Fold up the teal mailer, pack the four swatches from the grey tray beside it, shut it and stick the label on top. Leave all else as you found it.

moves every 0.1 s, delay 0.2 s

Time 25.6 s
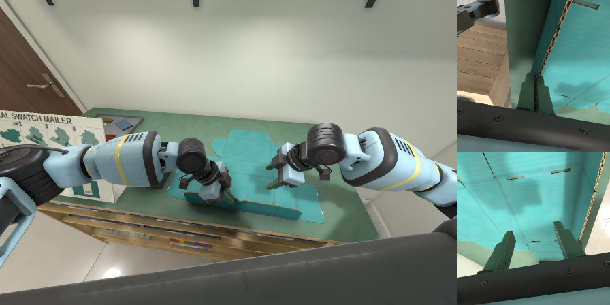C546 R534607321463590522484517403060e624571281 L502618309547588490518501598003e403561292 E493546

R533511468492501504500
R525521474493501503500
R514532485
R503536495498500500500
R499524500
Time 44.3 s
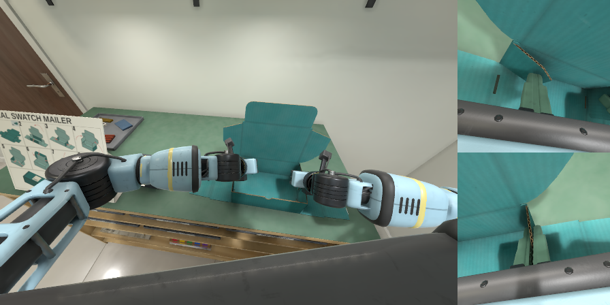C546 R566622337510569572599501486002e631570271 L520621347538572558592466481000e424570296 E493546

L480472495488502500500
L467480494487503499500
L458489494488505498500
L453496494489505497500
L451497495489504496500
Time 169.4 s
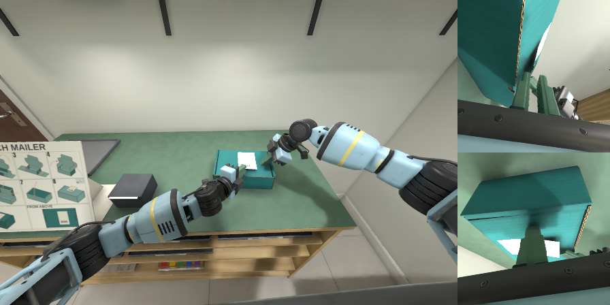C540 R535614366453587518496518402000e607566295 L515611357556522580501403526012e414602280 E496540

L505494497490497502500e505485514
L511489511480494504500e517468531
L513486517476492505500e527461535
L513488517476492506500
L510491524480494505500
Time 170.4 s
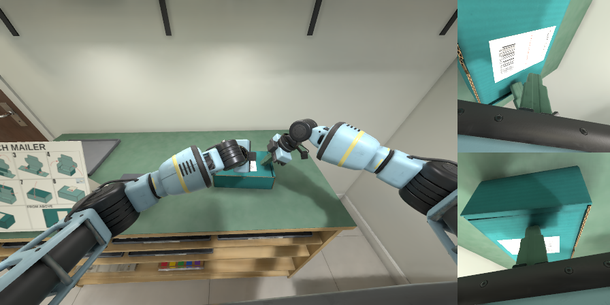C540 R535614366453587518496518402000e607566295 L522606368541562567502426567000e432582296 E496540

L501516521
L500515508
L500510501
hold
hold
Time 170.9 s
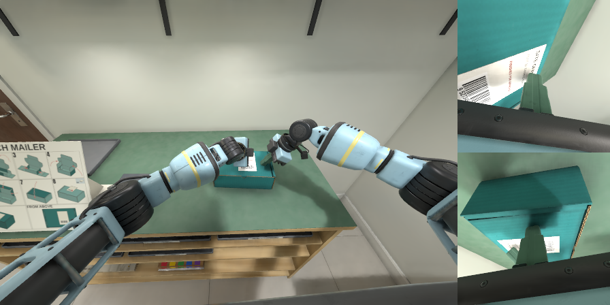C540 R535614366453587518496518402000e607566295 L522613382541562567502426567000e440580296 E496540

L500504496
L500505491
L499506485
L499506480
L499506477
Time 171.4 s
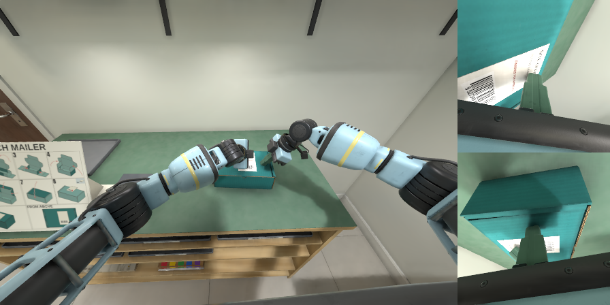C540 R535615366453587518496518402000e607566295 L522613380541561568502425566000e439582296 E496540

L500507476
L500507477
L500507477
L500507476497500501500
L500507476e492504497
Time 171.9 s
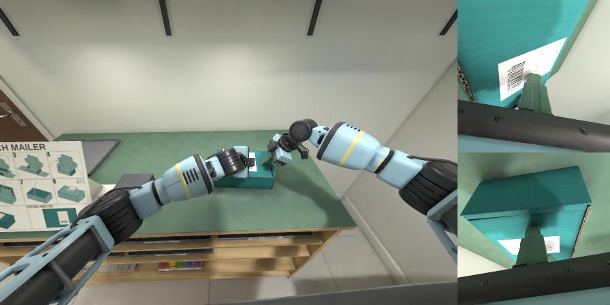C540 R535614366453587518496518402000e607566295 L522614369541560569502424565000e433586293 E496540

L500506476
L500506477
L501506485
hold
hold
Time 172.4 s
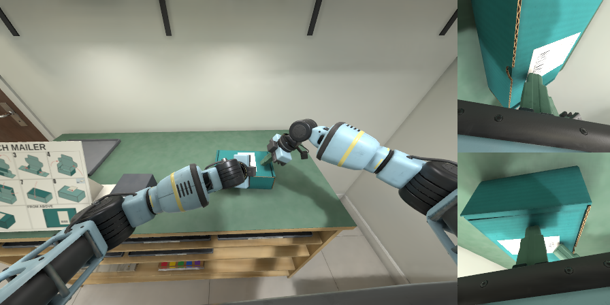C540 R535615366453587518496518402000e607566295 L521614359540561568502425566000e429589292 E496540

hold
R501493500 L500491498
R503479499 L497478497
R511468494e513483494 L485470497
R522468487500500500540e522482487 L472474494500500500540
R531472482500500500540 L461480491500500500540
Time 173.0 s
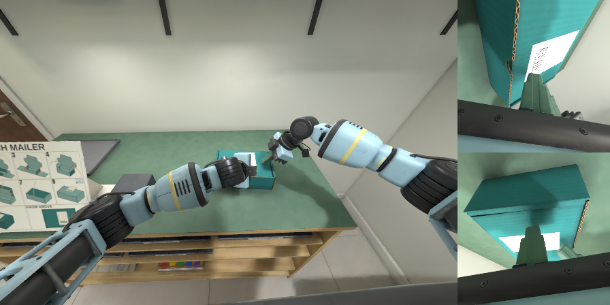C541 R535612365454587517496517402000e607564295 L521612357540562567502426567000e427588292 E496540

R537474479499500501540 L455485490499500500540
R539475478499500501540 L453487490499500500539
R536477479500500500531 L453487490
R523486487 L452487489
R508496495 L451487490e455487480
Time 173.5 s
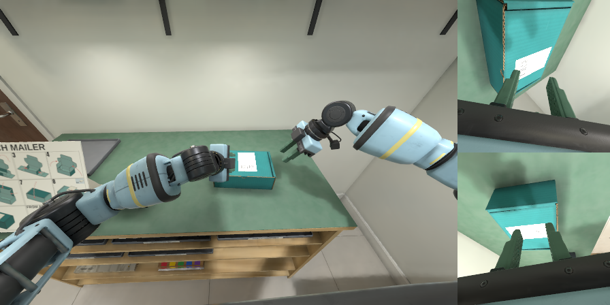C541 R552595356454587518495517402044e622557284 L500598353540562567502426567049e408583289 E496540

L451488491
R499501501499500500500 L455487491
L473492493
L492498498
hold
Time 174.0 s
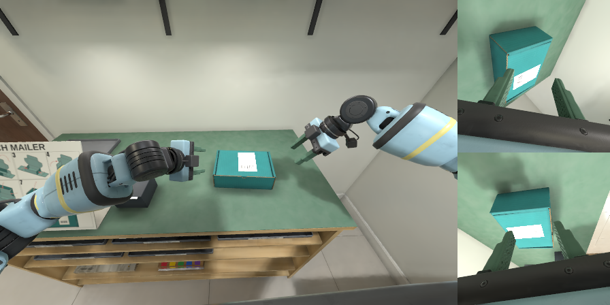C541 R558591352454587518495518402060e626556280 L475591347540562567503426567060e385577278 E496540

hold
hold
L499500500
hold
R499501500
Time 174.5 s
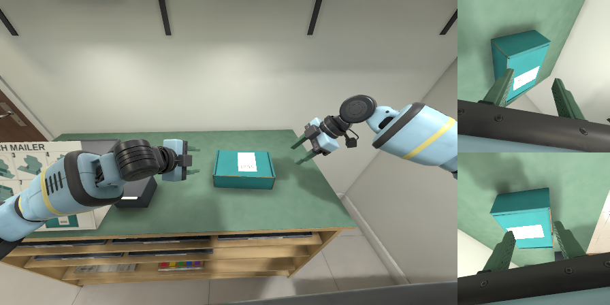C541 R558591352454587518495517402060e626556280 L472590346540562567503426567060e383577277 E496540

L500501500
R500501500
hold
hold
hold
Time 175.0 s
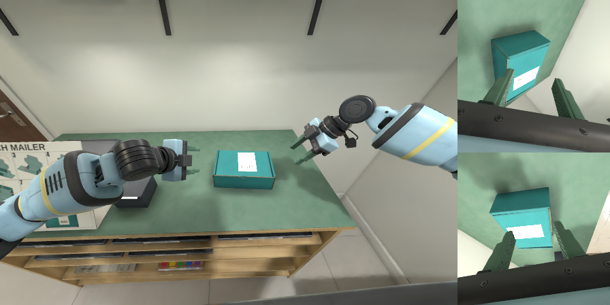C541 R557591352454587518495517402060e626556280 L472590346540562567503426567060e383577277 E496540

hold
hold
hold
hold
hold
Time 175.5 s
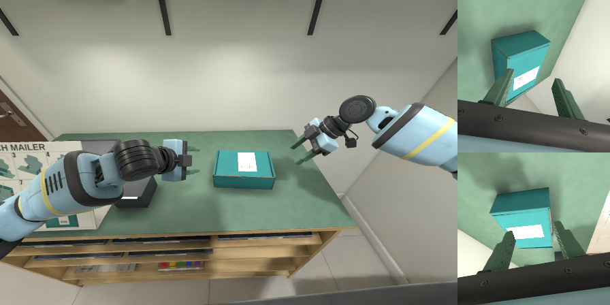C541 R557591352454587518495517402060e626556280 L472590346540562567503426567060e383577277 E496540

done
